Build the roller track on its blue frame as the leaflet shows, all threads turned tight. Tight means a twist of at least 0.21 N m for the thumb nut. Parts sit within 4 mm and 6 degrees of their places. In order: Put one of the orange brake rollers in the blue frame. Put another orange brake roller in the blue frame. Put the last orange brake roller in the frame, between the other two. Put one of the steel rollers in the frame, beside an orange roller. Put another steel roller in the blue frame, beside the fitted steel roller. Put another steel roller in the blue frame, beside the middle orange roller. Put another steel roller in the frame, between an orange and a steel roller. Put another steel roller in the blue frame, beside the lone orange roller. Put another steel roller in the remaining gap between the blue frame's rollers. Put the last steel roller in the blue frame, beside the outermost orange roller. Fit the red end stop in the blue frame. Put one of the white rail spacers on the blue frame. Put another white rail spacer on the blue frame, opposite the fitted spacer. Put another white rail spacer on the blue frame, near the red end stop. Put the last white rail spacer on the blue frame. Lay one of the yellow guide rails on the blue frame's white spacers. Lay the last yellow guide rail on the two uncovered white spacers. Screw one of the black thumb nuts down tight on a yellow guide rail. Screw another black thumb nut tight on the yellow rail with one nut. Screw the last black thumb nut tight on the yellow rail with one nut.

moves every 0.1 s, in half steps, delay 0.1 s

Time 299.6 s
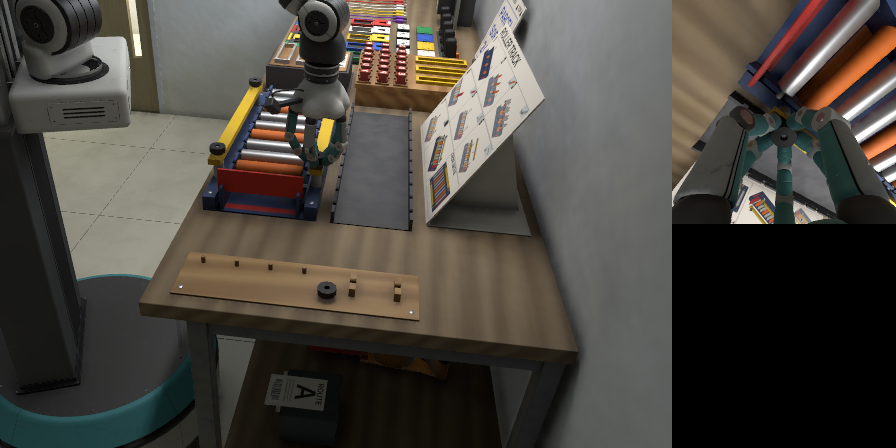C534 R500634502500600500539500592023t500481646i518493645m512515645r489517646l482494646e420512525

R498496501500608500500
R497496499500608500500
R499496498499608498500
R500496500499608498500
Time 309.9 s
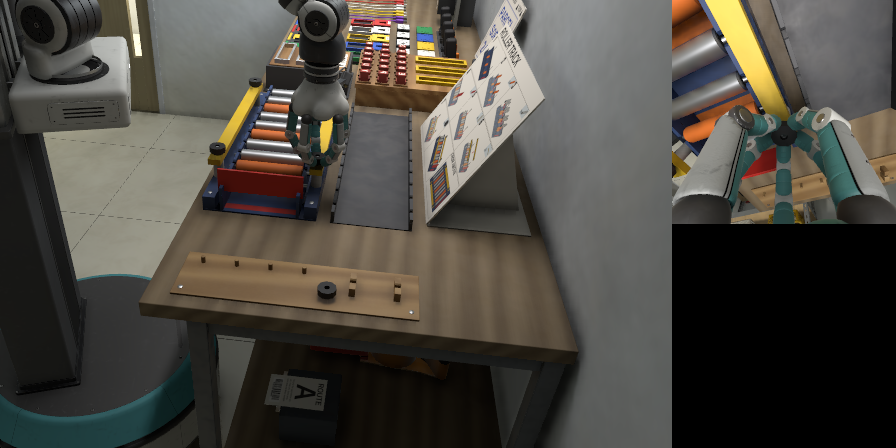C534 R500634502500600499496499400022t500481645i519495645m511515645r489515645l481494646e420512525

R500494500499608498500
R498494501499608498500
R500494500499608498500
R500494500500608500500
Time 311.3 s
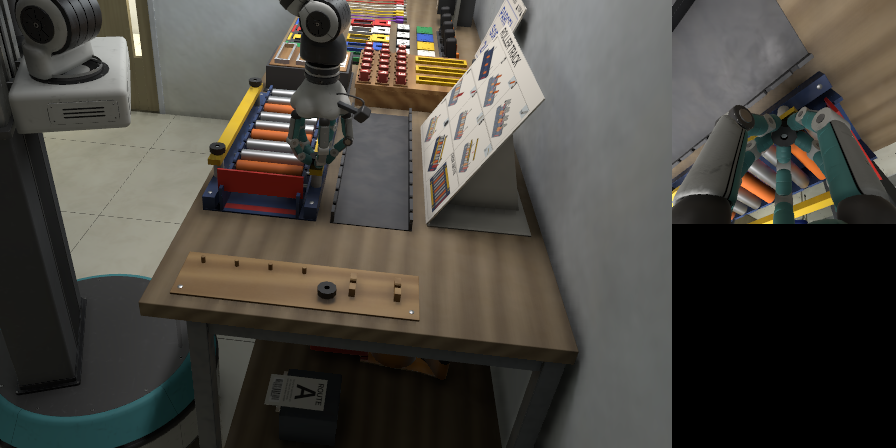C534 R500634502499600500401499512022t500481645i519494646m512516645r489515645l481494646e420512525

Rm500500499r500500499
Rt500499500i500500499m500500499r500500499l500500499
Rt500498500i501499499m500500499r500500499l499499499
Rt500497500i502498499m501502499r499501499l498499499
Ri502498499r499501499
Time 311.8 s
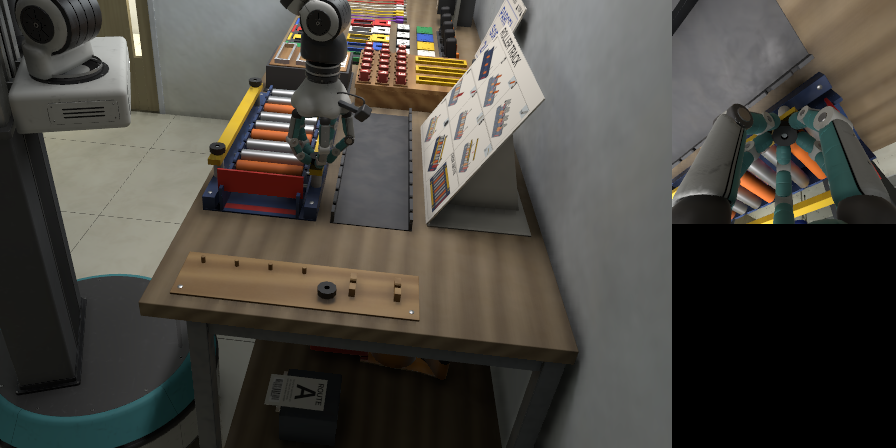C534 R500633502499600500401500512028t500478645i521494646m513518646r487518646l479494646e420512525

R496498499t500499500i502499500r499501499
Rr500501500
R497498499500472500500t500499501i502500501m501501501r499502501l498499501
R498498501500430500500t500498501i502499501m501501501r498503501l498499501
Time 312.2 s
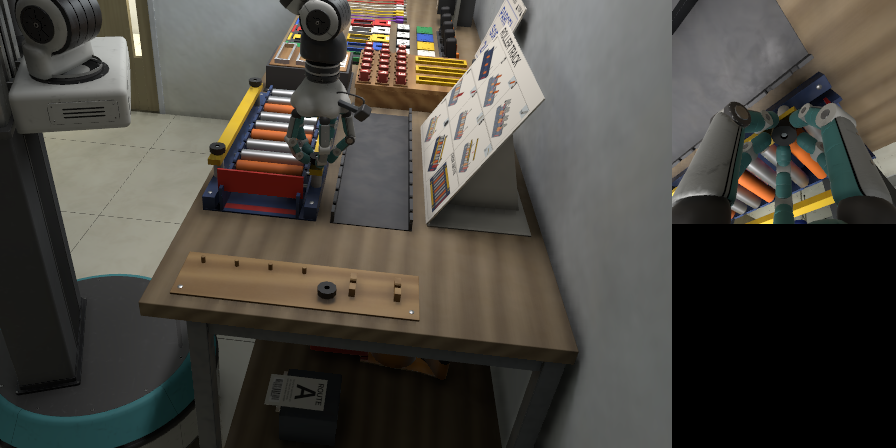C534 R500633502500600500401500512031t500477645i523493645m514520645r486519645l477493645e420512525

R498500501500402500500t500497501i502499501m502502501r498503501l498499501
R498498501500394500500r499502501l498499501
R497498499500392500500m501501501
R497498499500392500500
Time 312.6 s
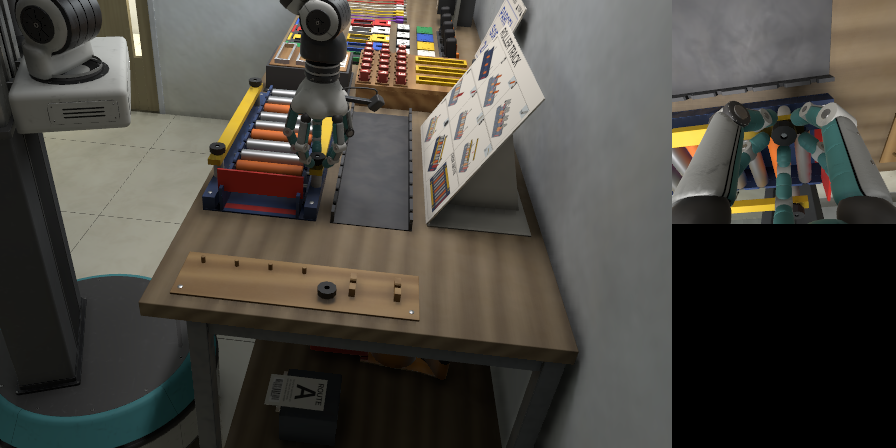C534 R500633502500600499413499451037t500474646i525492646m515521646r484521646l475492646e420512525

R497498499500392500500t500499500
R498498501500392500500
R498498501500392500500
R498500501500392500500
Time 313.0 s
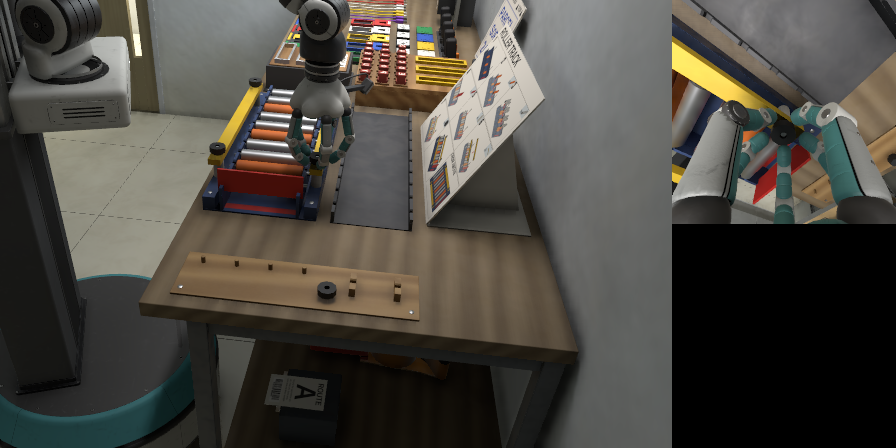C534 R500633502500600499483499401038t500473646i525492646m516522647r484522646l474492647e420512526

R497500499500394500500
R497498499501394502500
R498498501501392502500
R498498501500392500500
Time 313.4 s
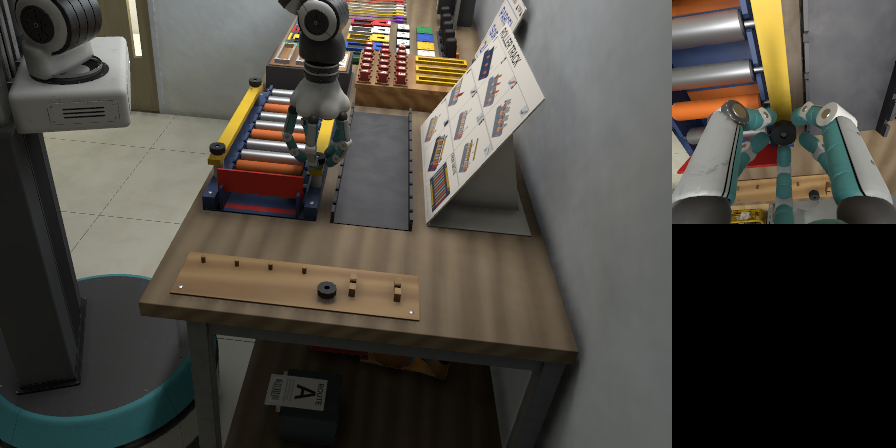C534 R500633501500600499558500419038t500473646i525492646m516522647r484522646l474492647e420512525

R498498501500392500500
R497498499500392500500
R499498498500392500500
R498498501500392500500
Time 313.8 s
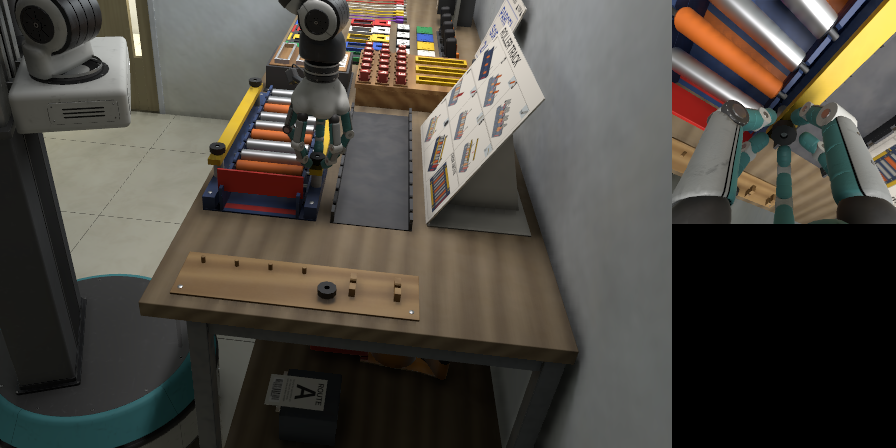C534 R500633501500600500599500485038t500473646i525492646m516522647r484522646l474492647e420512525

R498498501500394500500
R498498501500424500500
R497498499500466500500
hold
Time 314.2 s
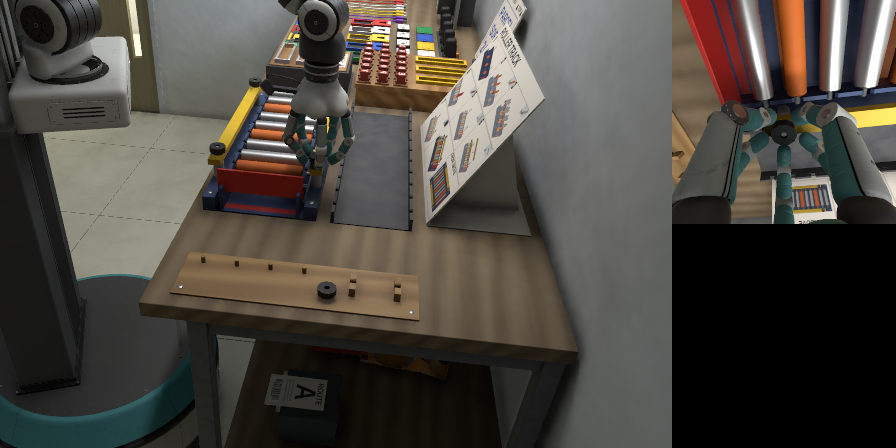C534 R500633502500600500590500544038t500473646i525492646m516522647r484522646l474492647e420512525

hold
Rl501500500
Rt500503500i497501500m497497500r502497500l504501500
Rt500507500i496501500m497496500r503496500l505502500
Rt500504500i496501500m497496500l505502500
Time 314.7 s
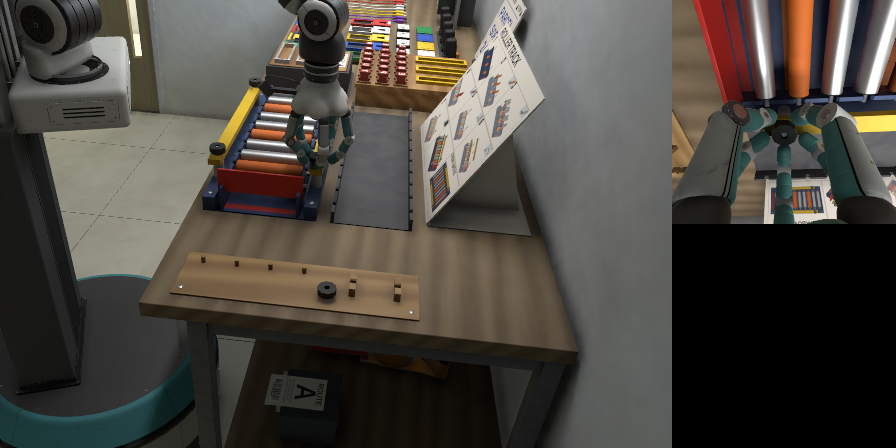C534 R500633501500600500588500547035t500474646i524492646m515521647r485521646l476492647e420512525

Rt500504500i496501500m497495500r503496500l505502500
Rt500504500i496501500m497496500r503496500l505501500
Rt500503500m499498499r502497500l502501499
Rt500508495i488504493m492488492r507490493l514504492
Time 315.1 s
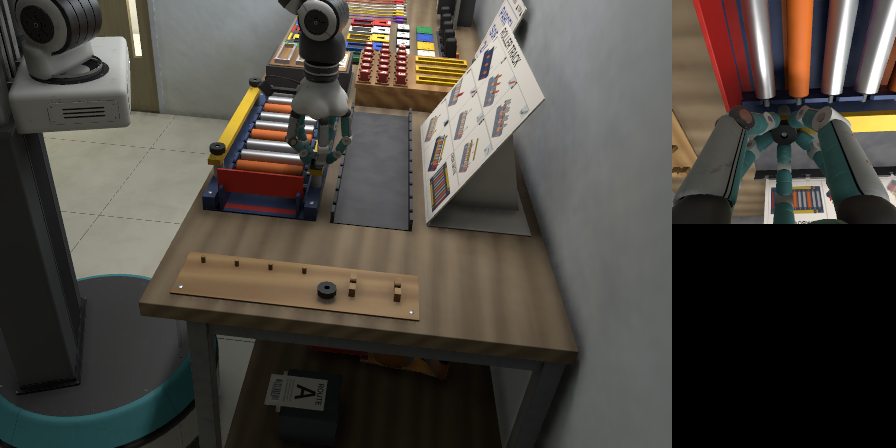C534 R500633501500600500588500547026t500479647i520493647m513518648r488517647l480493648e420512525

R498500501500502500500t500515491i478507486m485479485r513482486l523508485
R498498501500530500500t500516490i477507485m484478484r514481485l524508484
R498496501500570500500t500517490i476508484m484478482r514480484l525509483
R498496501500596500500t500519489i474509482m483476480r515478482l527510481
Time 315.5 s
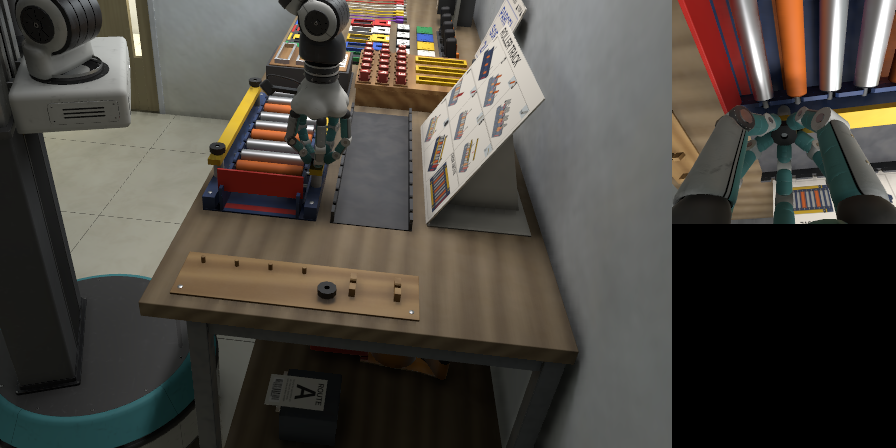C534 R500634501500600500597500524023t500481645i518494646m512516646r489515645l482494646e420512525

R498496501500602500500
R498496501499604498500t500519488
R498496501499604498500i474509481
R498496501500604500500
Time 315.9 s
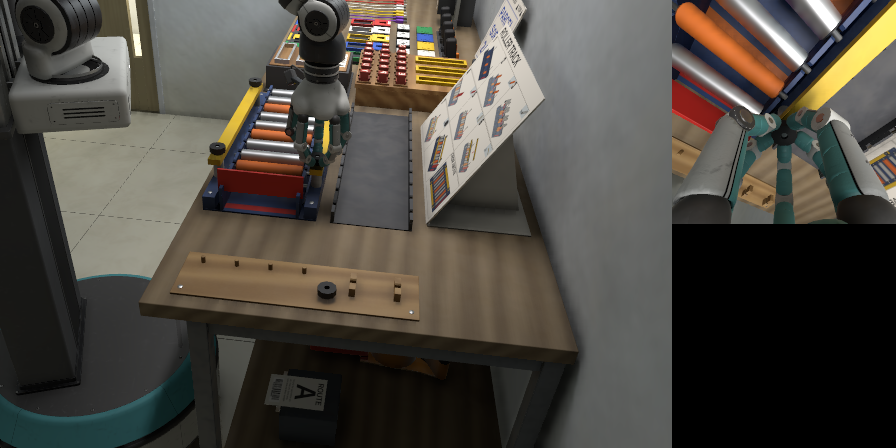C534 R500634501500600499591499459022t500481645i518494645m511516646r490515645l482494646e420512525

R500496500500602500500
R500496500499602498500
R500496500499604498500
R500496500499604498500
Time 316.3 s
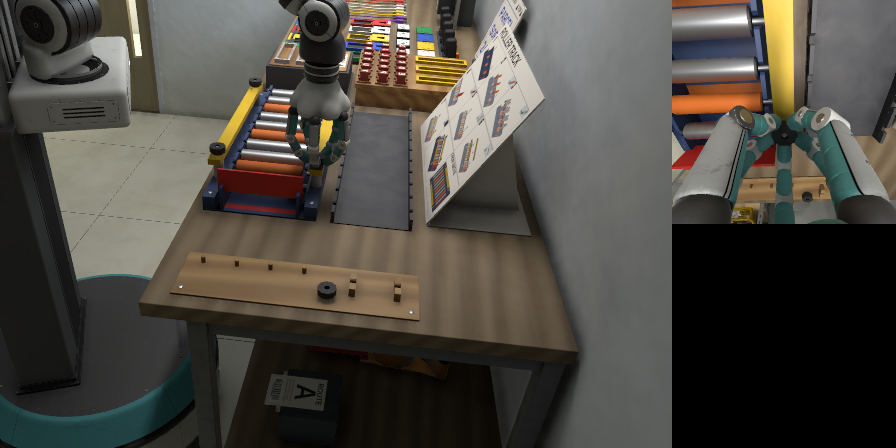C534 R500634502500600499530499405022t500481645i518494645m511516646r490515645l482494646e420512525

R500496500500602500500
R500496500500592500500
R499496498499578498500
R499494498499570498500i475512482m481476480r511475482l527506481
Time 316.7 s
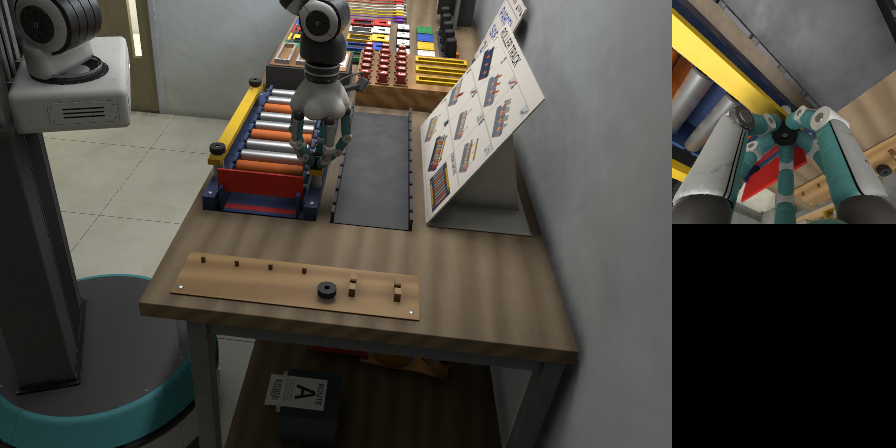C534 R500634502499600499470499405023t500481645i517491645m513515646r492517645l482497646e420512525

R499494498499568498500i477515482m480478480r509474482l528502481
R499494498500568500500i479518483m478481481r507472482l529498481
R498494501500566500500i480520484m476483482r504471483l530495482
R498494501499548498500i481521484m476484482l531494482
